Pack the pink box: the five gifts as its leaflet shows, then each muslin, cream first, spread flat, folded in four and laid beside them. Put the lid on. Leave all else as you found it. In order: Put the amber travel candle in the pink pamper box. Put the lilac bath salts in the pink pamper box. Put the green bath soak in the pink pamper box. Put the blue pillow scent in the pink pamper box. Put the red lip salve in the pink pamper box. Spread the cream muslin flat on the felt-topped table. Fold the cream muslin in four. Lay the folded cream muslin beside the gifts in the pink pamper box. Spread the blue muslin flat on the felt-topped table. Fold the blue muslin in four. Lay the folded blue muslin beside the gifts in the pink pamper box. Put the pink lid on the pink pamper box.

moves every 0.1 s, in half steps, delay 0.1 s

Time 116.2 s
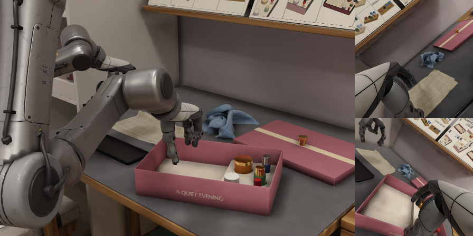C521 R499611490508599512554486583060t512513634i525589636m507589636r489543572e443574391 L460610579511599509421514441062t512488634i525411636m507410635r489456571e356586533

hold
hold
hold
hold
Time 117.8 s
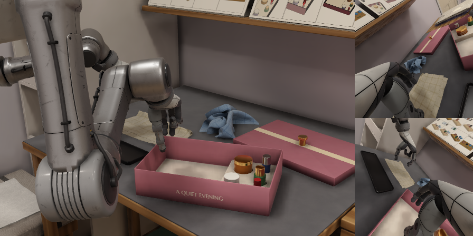C521 R488614518504600508519491598060t512513634i525589636m507589636r489543572e460583404 L468618586509599505403510479062t512488634i525411636m507410635r489456571e355579555

R466504600498462501500 L518518530499538504500
R464506600498462501500 L518518530499538504500
R464506598497464503500 L518518530499536502500
R464506598497464503500 L518516530499536502500
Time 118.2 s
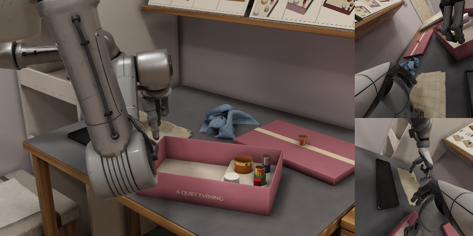C521 R480616539502600507493494600060t512513634i525589636m507589636r489543572e474584423 L472622592507600502400507506062t512488634i525411636m507410635r489456571e358570572

R466506598498462501500 L520516530499538502500
R466510598498462501500 L521516532499538504500
R465518596499464502500e550466611 L520516530501538504500
R467528594499466502500e550456611 L520516530501538504500
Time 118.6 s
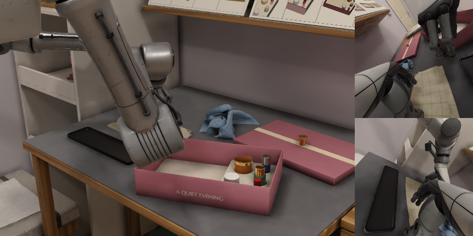C521 R473619559501600503467497594060t512513634i525589636m507589636r489543572e485581445 L476627599504600501406504533062t512488634i525411636m507410635r489456571e367560585

R470536591498468501500 L520516530499538504500
R472542588498468501500 L520514530499536504500
R469546587499468502500 L522516527501536504500
R471542580501470502500 L519514524501534504500
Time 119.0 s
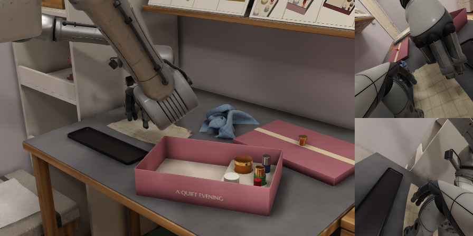C521 R467626576500600501448499585060t512513634i525589636m507589636r489543572e491572469 L480630605502600500416502554062t512488634i525411636m507410635r489456571e382552590

R482524550502482499500 L512506513501522502500
R492506517502494499500
hold
R498496494
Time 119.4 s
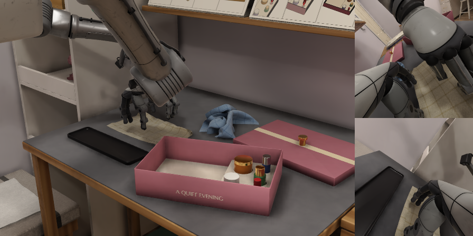C521 R463632588500600500436500577060t512513634i525589636m507589636r489543572e489565484 L483633609501600499426501567062t512488634i525411636m507410635r489456571e395549589

hold
hold
L501498498
hold
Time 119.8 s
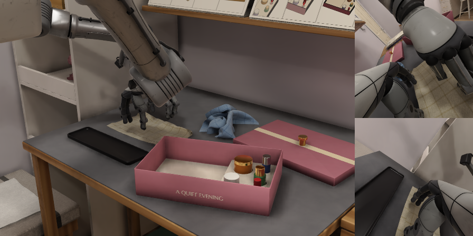C521 R463632587500600500436499577060t512513634i525589636m507589636r489543572e489565484 L482633609501600499426501567062t512488634i525411636m507410635r489456571e395549589

R501498496
L498496494
hold
hold
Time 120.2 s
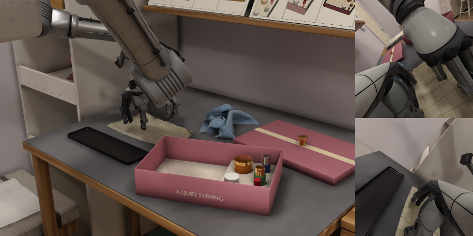C521 R464632587500600500436499577060t512513634i525589636m507589636r489543572e489565484 L483632608501600500426501567062t512488634i525411636m507410635r489456571e395549589

R499520496 L497520497
R498542494500498500500 L498542494500502500500
R500544494 L498544492
R501528496 L501528496
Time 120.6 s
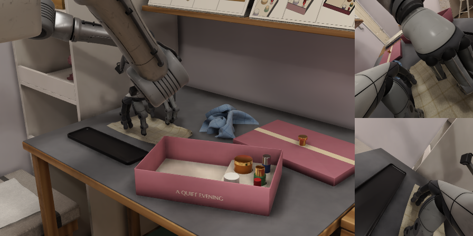C521 R463638587500600500436500577060t512513634i525589636m507589636r489543572e487565485 L482638608501600499426501568062t512488634i525411636m507410635r489456571e398550587

R499512496 L499512496
R499504496
Rm500501500 Lt500499500
Rt501503500i500499500m500498500 Lt500497500i500501500m500502500
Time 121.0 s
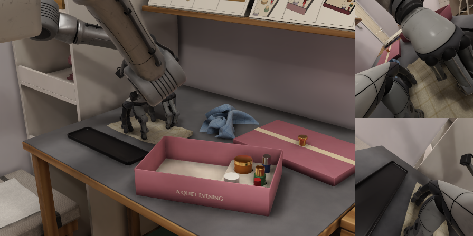C521 R463640587499600501436499577060t512512634i525589636m507589635r489543572e486565486 L482641608501600499426501568062t512489634i525411636m506411635r489456571e401550585

Rt501507500i500495500m500495500 Lt501494500i500505500m500505500
Rt502510500i500492500m500492501 Lt502490500i500508500m500508500
Rt502512500i500489500m500489501 Lt502488500i500511500m500511500
Rt502511500i500488500m500488500 Lt502489500i500512500m500512500
Rt502510500i500489500m500487500 L498502499t502489500i500513500m500512500
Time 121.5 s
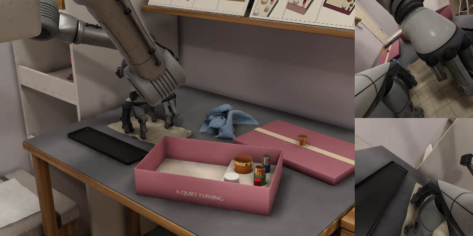C521 R463640587500600501436499577047t513519634i525582636m507583636r489543572e486565486 L483641608501600499426501568050t513483634i525416636m506417635r489456571e401550585

Rt502511500i500489500m500487500 Lt502490500i500513500m500512500
Rt502512500i500491500m500488500 Lt502490500i500514499m500512500
Rt501507499i500493499m500494499 Lt502490500i500501499m500505500
Rt501503499 Lt502490500m500505500
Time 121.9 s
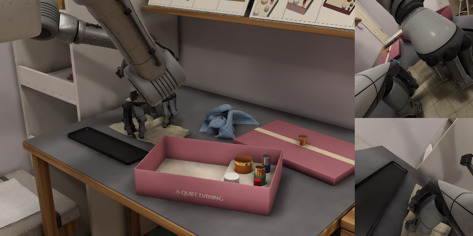C521 R464640587500600500436500577026t514526635i526569636m507568636r489543572e486565486 L483640607501600499426502568025t515472634i526428636m506432636r489456571e401550585

Rt502516496i499492498m500494498r500500498 Lt501490497i499509498m500505498r500500499
Rt503528491i498488496m500489495r500500497 Lt502479492i498517496m500512495r500500497
Rt504537486i497485494m499486493r500500497 Lt503471487i497522494m499515492
Rt502525490m499490495r500500497 Lt502479491m499511495r500500497
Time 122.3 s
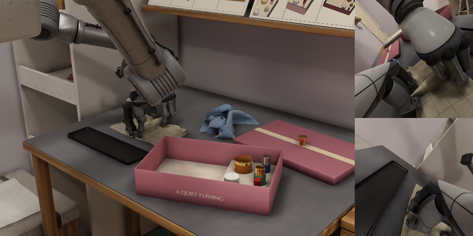C521 R463641587500600500436500577005t517539632i525560634m507560633r489543570e486565486 L483641608501600499426501568006t517459632i525436634m507440634r489456570e401550585

Rt501516494i499492497m499494498r500500497 Lt501485494i498511497r500500497
Rt500513495r500500497 Lt500486495i499510497m500508497r500500497
Rt500512496i499492498r500500497 Lt500487495m500507497r500500497
Rt500507498i499493499m500496499r500501497 Lt500491497i499508498m500506498r500499497
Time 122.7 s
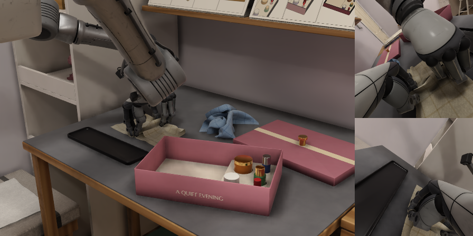C521 R464641587500600500436499577000t518546631i525559633m506557632r489543566e486565486 L483641608501600499426501568000t518456631i525440634m506442633r489456566e401550585

R499498496t500506499i499494499r500501497 L499498496t500492498m500505498r500499497
R499498496t500506498m501497499r500501497 Lt500493498i499507498r500499497
R499498496t500506498m500497499 L498498499t500493498m500505498
Rt500506498r500501498 Lt500494498i499506498m500505499r500499498
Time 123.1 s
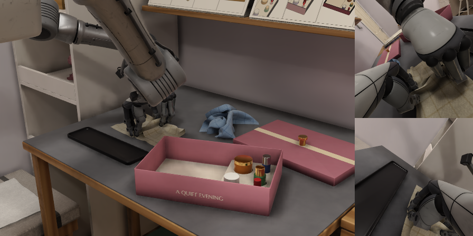C521 R463641587499600500436499577000t518544632i525558635m506557633r489544563e486565486 L483641608501600499426501568000t517457632i525441635m506443634r489455562e401550585

Rt500505499m500497500 Lt500494499m500504499
Rt500505499r500502499 L499498496t500494498r500498499
R499498498t500505498 Lt500494498
Rt500506498m500497499 Lt500494498m499505498
Rt500506498 Lt500494498
R499486496t500506499i500495499 L499486498t500494498m500504498
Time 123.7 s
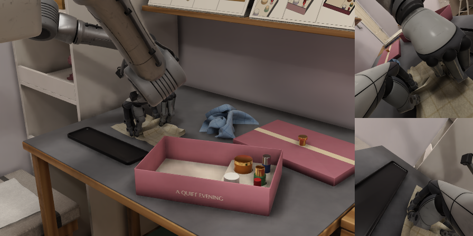C521 R463641587500600500436500577000t518544632i525557634m507556634r489546560e486565486 L483641608501600499426501568000t517458632i525442635m507443634r489453560e401550585

R499466496t500506499 L499466498t500494498
R499452496t500506498 L499450498t500494498
R498446494t500507497i499494498m500496498 L497446497t500494498
R498460494t500507497 L499460496t500494498
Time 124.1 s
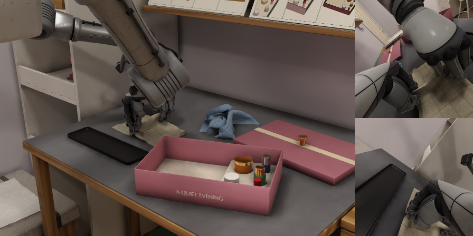C521 R463635587500600500436499577000t517544633i526557635m507556634r489547560e488565484 L483635608501600500426501568000t517458632i525442635m507443634r489453560e396550588

R499480496t500507497 L499480498t500494498
Rt500507498 Lt500494498
Rt500507498 Lt500494498
Rt500508498 Lt500494498
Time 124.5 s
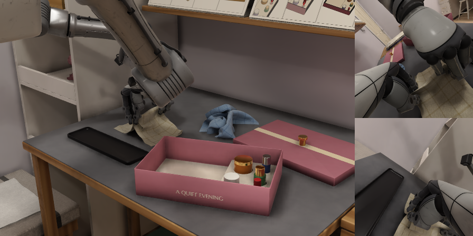C521 R463630587500600500436500577000t517543633i526556635m507556634r489547560e490565483 L482630608501600500426501568000t517458632i525442635m507443634r489453560e394549590

Rt500508498 L499496496t500494498
Rt500507498 Lt500494498
R497496495t500507497 Lt500494498
Rt500508497m499495498 Lt500494498
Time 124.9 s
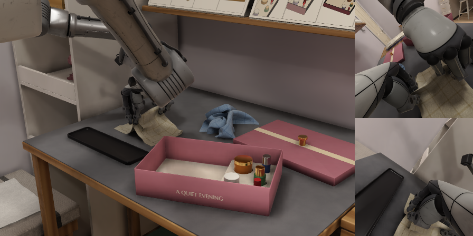C521 R463630587500600500436500577000t517543633i526556635m507556634r489547560e490565483 L482630608501600499426501568000t517458632i525442635m507443634r489453560e393549590

R498498494t500508497 Lt500494498
Rt500508497 Lt500494498
Rt500508497 Lt500494498
R499492496t500508497 L501492496t500494498
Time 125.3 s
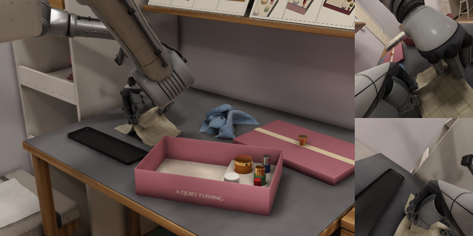C521 R463630586500600500436499577000t517543633i526556635m506556634r489547560e490565483 L482630608501600499426501568000t517458632i525442635m507443634r489453560e394549590

R499458498t500508497 L501458498t500494498e492482519
R501418498t500508497 L501416498t500494498
R499396490t500508497 L498392492t500494498
R492396479t500508497 L493392481t500494498
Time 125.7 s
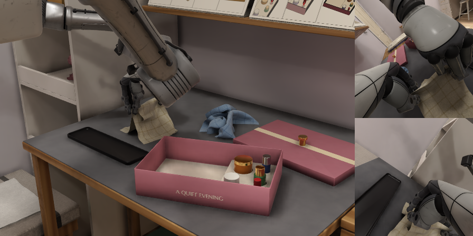C521 R463619586500600501436499577000t517543633i526556635m506556634r489547560e492565482 L483619608501600500426501568000t517458632i525442635m507443634r489453560e390546594

R484410455t500508497 L484408457t500494498
R477428429t500508497e536502455 L477428429t500494498
R472450408t500508497e532510440 L468450409499498502500t500494498
R469468397498496501500t500508498 L461464401499496502500t500494498
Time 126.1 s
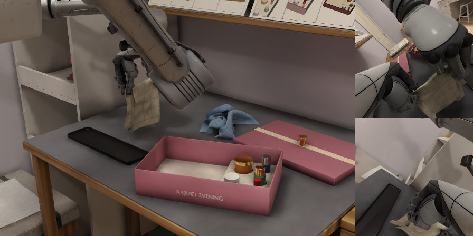C521 R460602576500600501436499577000t517543633i526556635m506556634r489547560e499564476 L479602598501600500426501567000t517458632i525442635m507443634r489453560e379541599

R468484393499488502500t500508498 L457482400498488501500t500494498
R471496392498480501500t500508498 L456496402498480501500t500494498
R473506391498474501500t500508497 L454506405498474501500t500494498
R475510391498472501500t500508497 L454508403498474501500t500494498
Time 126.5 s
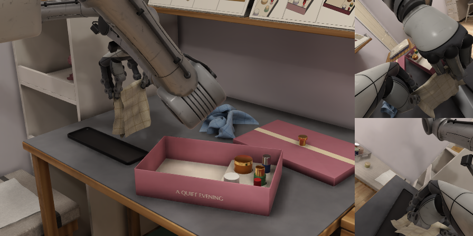C521 R454599554500600502429499570000t517543633i526556635m506556634r489547560e504568461 L471599578500600500419500559000t517458632i525442635m507443634r489453560e366545597

R475512391496474501500t500508497 L452510403500474500500t500494498
R477512390496474501500t500508497 L454512403500474500500t500494498
R482516391498472501500t500508497 L462514404500474500500t500494498
R495520394498472501500t500508497 L475516407500474500500t500494498
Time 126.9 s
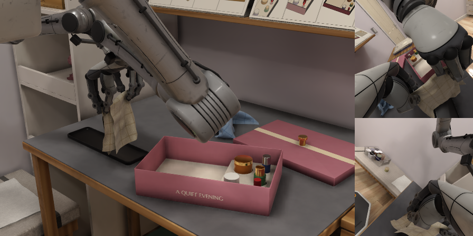C521 R449601532500600501417499556000t517543633i526556635m506556634r489547560e508568445 L462601558501600500409501542000t517458632i525442635m507443634r489453560e355556587

R526526410498480501500t500508497e530480424 L512524420500482500500t500494498
R558534431t500508497e531474421 L550534437t500494498
R582540449t500508497e535464429 L578538452t500494498
R591540461t500508497e536458441 L587536462t500494498
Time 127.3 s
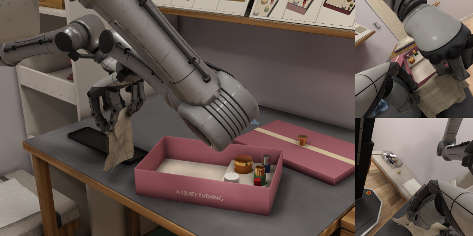C521 R456607515500600501411499546000t517543633i526556635m506556634r489547560e514565429 L466607543500600500405500533000t517458632i525442635m507443634r489453560e357569573

R586536467t500508497e534460450 L586534467501500498500t500494498
R581532468498500501500t500508497e530462457 L581530468503500497500t500494498
R577528469t500508497e526464464 L577528469505500497500t500494498
R577528469t500508497 L577528471507500496500t500494498
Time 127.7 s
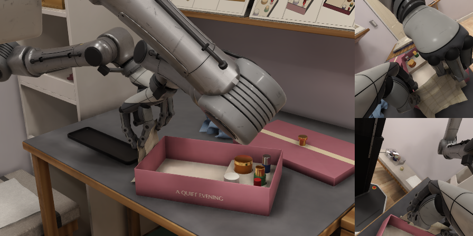C521 R475614509499600500411499546000t517543633i526556635m506555634r489547560e521556418 L485614536500600501405500532000t517458632i525442635m507443634r489453560e375573566

R577530469t500508497 L575530472509500496500t500494499
R575532472t500508498 L574530474509500496500t500494498
R570534473t500508498 L570532475507500496500t500494498
R564534477t500508497 L564534477507500494500t500494498
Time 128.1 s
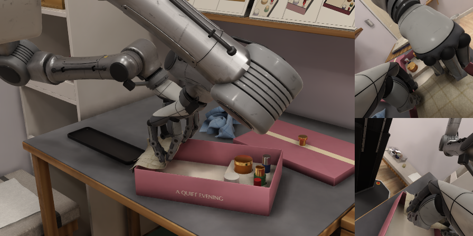C521 R491621503499600500411499546000t517543633i526556635m506555634r489547560e525549411 L501621530501600506405499532000t517458633i525442635m507443634r489453560e390575558

R558536478t500508497 L557536481507500494500t500494498
R551536480t500508497 L551538482505500497500t500494498
R545536482t500508497 L543536484503500497500t500494498
R539534483t500508497 L540536487503500497500t500494498
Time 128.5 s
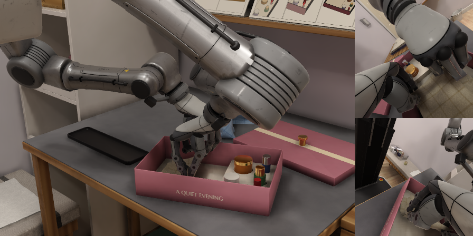C521 R504629499499600500411499546000t517543633i526556635m506556634r489547560e527547409 L513629526503599510405500532000t517458633i525442635m507443634r489453560e402574550

R532534487t500508497 L532534489t500494498
R524532489t500508497 L525532493t500494498
R513520493t500508497 L512520497t500494498
R501506498t500508497 L502508499t500494498
